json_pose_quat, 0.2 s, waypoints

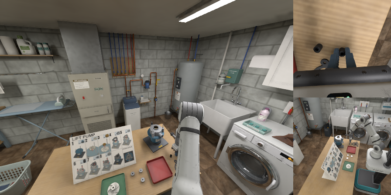R 477 -307 16, 1 0 -100, 24 -97 0, 15. Base. Camera 11 121 780, 87 -29 -39, -32 -95 0
{"arm": {"position": [0.477, -0.307, 0.016], "rotation": [0.000, -0.993, -0.121, -0.003], "gripper": 0.015}, "base": [0.000, 0.000, 0.000]}

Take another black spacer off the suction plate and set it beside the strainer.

{"arm": {"rotation": [0.001, -0.993, -0.122, -0.002], "gripper": 0.030}, "base": [0.000, 0.000, -0.001]}
